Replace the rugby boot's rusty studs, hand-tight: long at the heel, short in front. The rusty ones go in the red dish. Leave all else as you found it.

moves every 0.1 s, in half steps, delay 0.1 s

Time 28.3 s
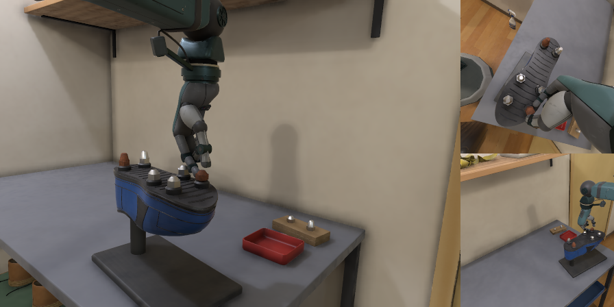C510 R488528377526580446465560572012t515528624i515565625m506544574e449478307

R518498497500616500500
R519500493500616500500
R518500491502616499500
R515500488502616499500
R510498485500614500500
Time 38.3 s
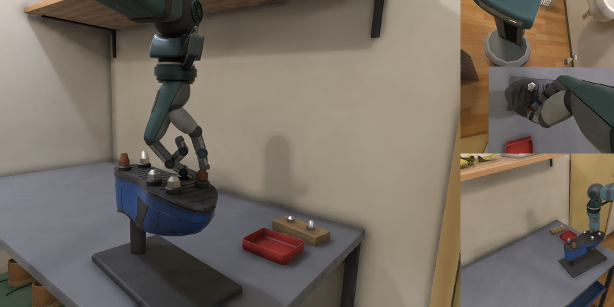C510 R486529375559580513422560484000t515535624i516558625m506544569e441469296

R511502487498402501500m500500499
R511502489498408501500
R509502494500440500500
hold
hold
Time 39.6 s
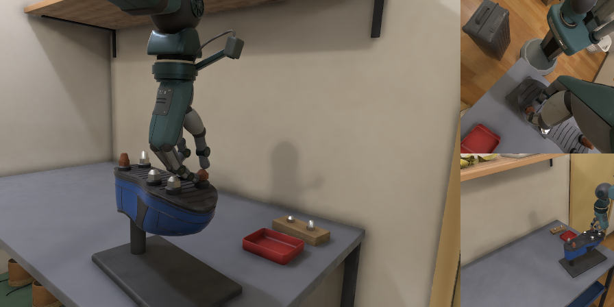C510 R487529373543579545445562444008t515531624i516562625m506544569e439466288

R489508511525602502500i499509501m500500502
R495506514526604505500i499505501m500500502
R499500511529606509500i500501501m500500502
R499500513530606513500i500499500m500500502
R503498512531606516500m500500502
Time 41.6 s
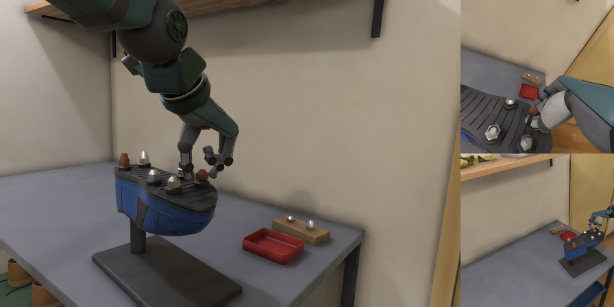C510 R488531374481594528583500556016t515526624i516568625m506544574e431460268

hold
Rt500503500i500497500
R500502500
Rt500503500i500496500
Rt500503500i500496500
Ri500496500
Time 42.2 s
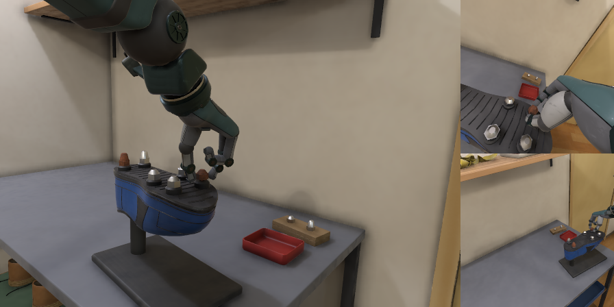C510 R489531374481594528583500556011t516529624i516565625m506544574e431460268

R500500500498496499500t500503500i500496500
R499498502484478488500i500496500
R497496505473456476500t499500500i500501500
R496496507469444469500t500502500i501496499
R495496505473442468500t500506498i501492497m500500498
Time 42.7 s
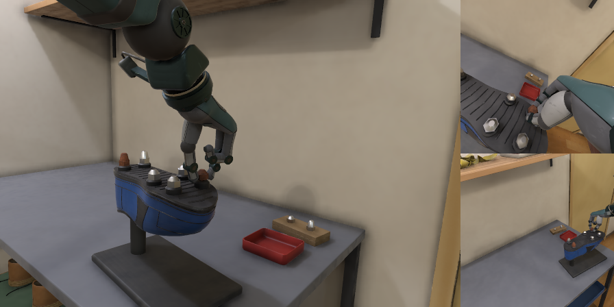C510 R489531374486598515573500568007t516531624i515562626m506544574e432461270

R493498506477442467500t500509498i501489497m500500497
R491498505482442463500m500500497
R490498503485442460500m500500497
R489500499489442457500t500509497m500500497
R489500499492442455500m500500497
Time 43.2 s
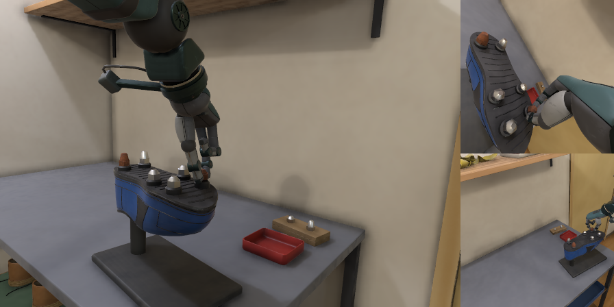C510 R488531375516599496528499596006t516532624i515561625m507544570e433461272

R489500497496446453500m500500497
R493500498498466469500
R498498499501488487500m500500497
hold
R499498498500500500500m500500497
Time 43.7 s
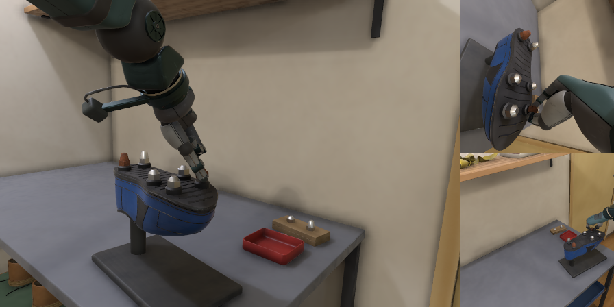C510 R488530375546589503493500600006t515532624i515561625m507544566e430460268

hold
R500500500
R500498500
R501486502
R505478503501502502500
R518486514501506504500
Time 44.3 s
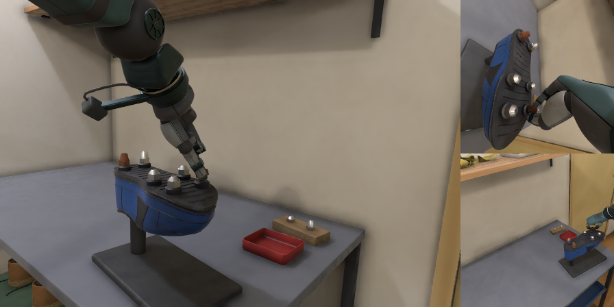C510 R488528375546589503493500600006t515532624i515561625m507544563e430460268

R532504529500508506500
R544522540500512508500
R551532544502514508500
R562540552503516510500
R570550560501518512500
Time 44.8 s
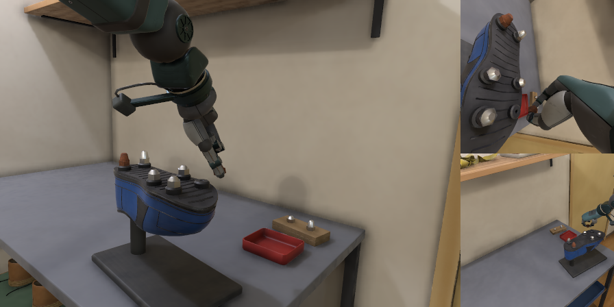C510 R496531382541591500501500600006t515532624i515561625m507544563e436462278

R577556564502520514500
R580558566504520514500
R580558568503520512500
R578562568503520512500
R573570563503520512500
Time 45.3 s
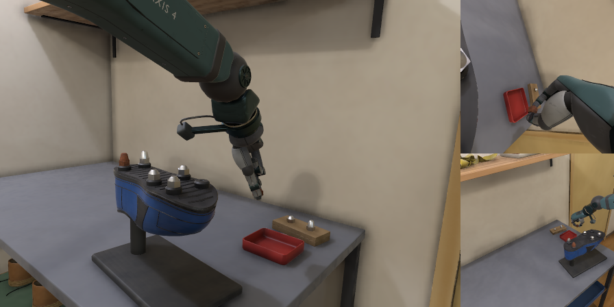C510 R515545399529596494519500598006t515532624i515561625m507544563e452475300

R564576555505518509500
R544578534503512505500
R519572516
R503544503502502499500
R500518500
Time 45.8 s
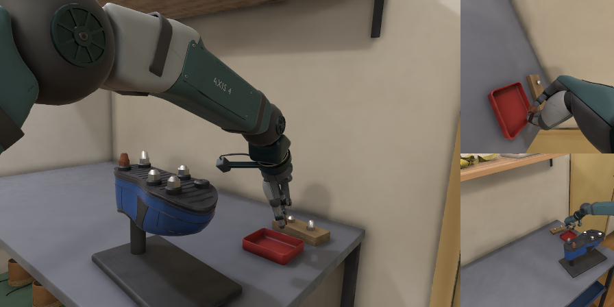C510 R528564410521598493531501595006t515532624i515561625m507544563e463492314

hold
hold
R500516500
R500534500t502508498m500501499
R500542500
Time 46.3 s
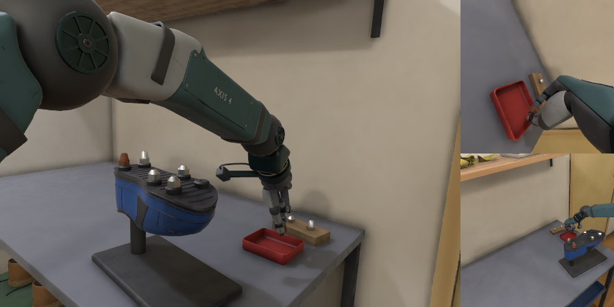C510 R528568410521598493531500595006t515532624i515561625m507544563e464492315

R500536500
R500528500
R500522500
R500512500
hold
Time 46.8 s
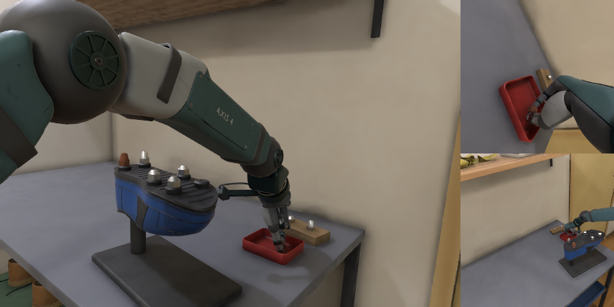C510 R528577410521598493531500595006t516532624i515561625m507545562e465495316

R499500498
hold
R500500500t501506499i501493498
Rt500502499i500498499
Rt500499500i500501500
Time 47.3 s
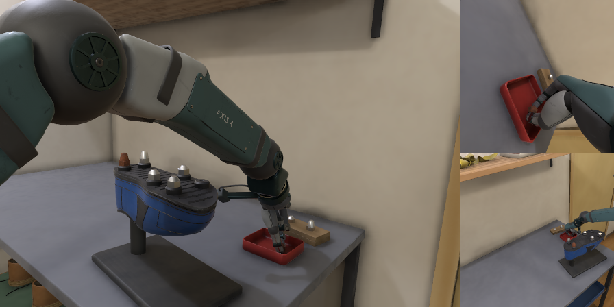C510 R528577410521598493531500595007t516531624i515561625m507545562e465495316

Rt500497500i500503500
Rt500495500i500505500
Rt500494500i500507500m500499505
Rt500497500i500505500m500499504
Rm500500506
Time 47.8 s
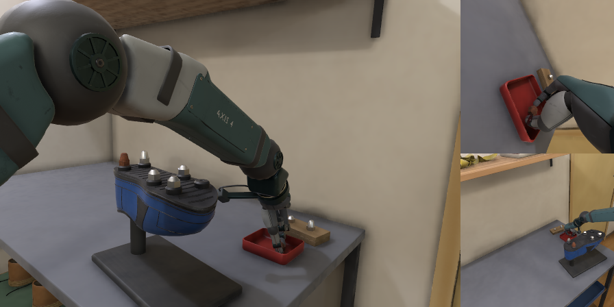C510 R528577410521598493531500595016t515526624i515567625m507544565e465495316

Rm499500506
Rm499500506
R500498500m500499504
R500488500m500500502
R500476500501504504500m500500502
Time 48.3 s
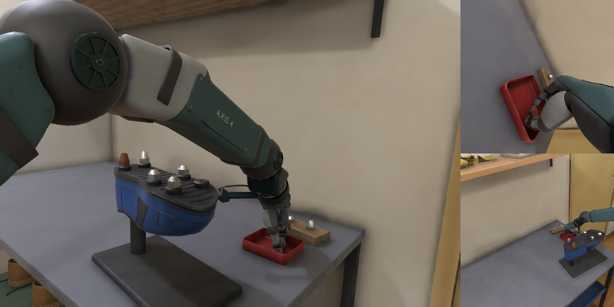C510 R528577410521598493531500595016t515525624i516569625m506544573e465495316

R502466499505518511500
R506466498507528519500
R504478499506522515500
R502492499
hold
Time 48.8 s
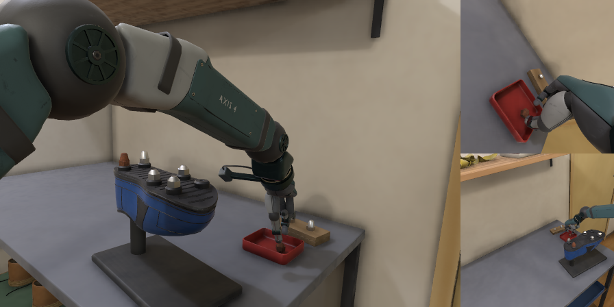C510 R528570410510599495545500589016t515525624i516569625m506544574e465494315

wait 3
Rt500496501i499505501
Rt500485502i499517502
Rt500472501i500528500
Rt500469498i500529497
Rt500477497
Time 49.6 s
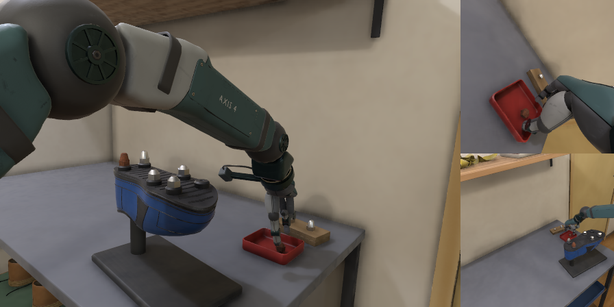C510 R528570410510599495545500589040t515510626i515587627m506544574e465494315

hold
hold
hold
R488496526500496500500t500505501i500495501
R477494554499490498500t500516501i500488501
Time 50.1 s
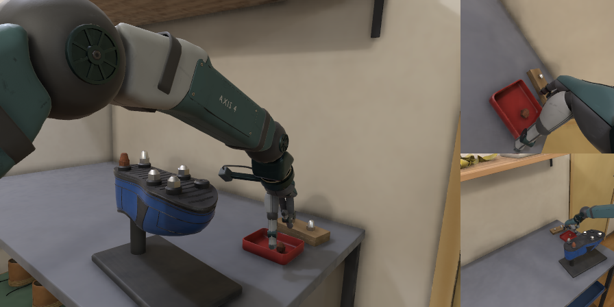C510 R528570411510599495545500589072t515488623i515605624m506544574e465495316

R470494572499488498500t500515500i500487501
R471494576499488498500t500512495i500487493
R473494569499488498500t500510489i500488486
R476496556499490498500t500511484i501489484
R484498531t501510487i502490489
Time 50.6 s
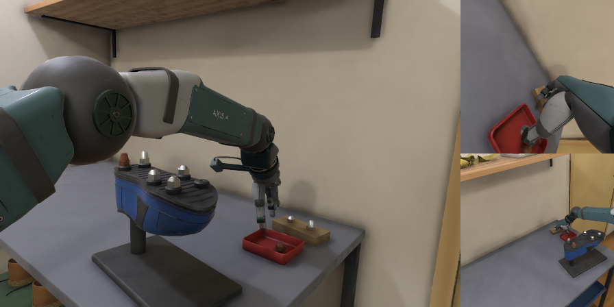C510 R522569427512599495536500593041t515508619i515583618m506544574e464507325

R495498512t501512493i502490496
Rt500502499i500501500
R500500500t500504499i500497499m500500498
Ri500496499m500499500
B505500500
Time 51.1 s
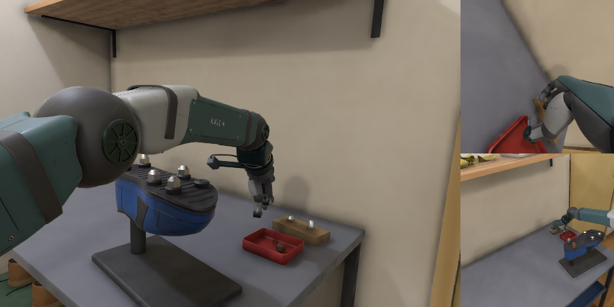C510 R520568431512599496534500594024t516520607i516574608m506544574e464511328

Rt500502499m500500501 B518500500
Rt501500500 B534500500
Rt500502499i500497499m500500498 B544500500
Rt501500500i500499500m500500499 B544500500
Rt500503500i500497500m500500499 B533500500
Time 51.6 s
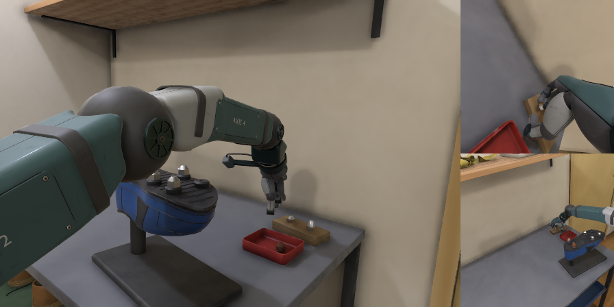C510 R530569437512599496534500594018t517523606i517568607m506543574e474511334

Rt500501501i500501501m500500501 B516500500
hold
hold
hold
hold
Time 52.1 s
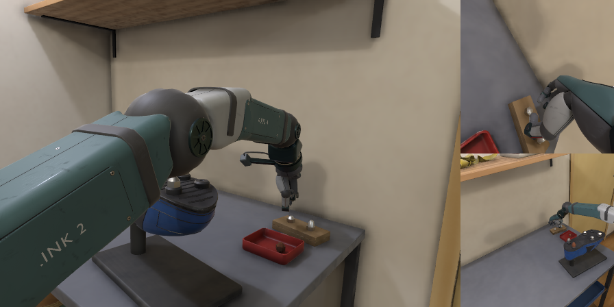C510 R537568441512599496534500594016t517525607i517568608m506543574e482511338

hold
R500506500
R500512500
R500510500
hold
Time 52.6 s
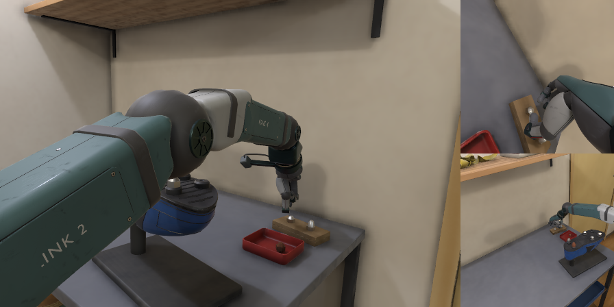C510 R537570441512599496534500594016t517525607i517568608m506543574e482512338

hold
R507510502502504501500
R511520503503508505500
R511526503502510506500
R509522502502508506500
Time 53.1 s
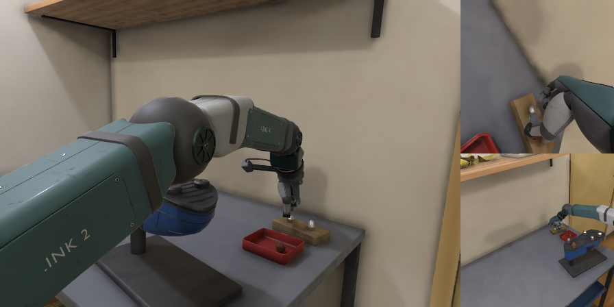C510 R539573442510599496537500593016t517525607i517568608m506543574e482513339

R506520500
R504518501
R502516499
R502512499
hold
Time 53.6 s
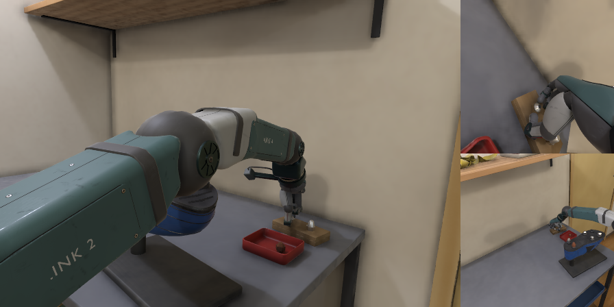C510 R540578442508600497540500592016t517525607i517568608m506543574e483517340

R500504500
hold
hold
Ri499501501
R499502498
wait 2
R500502500
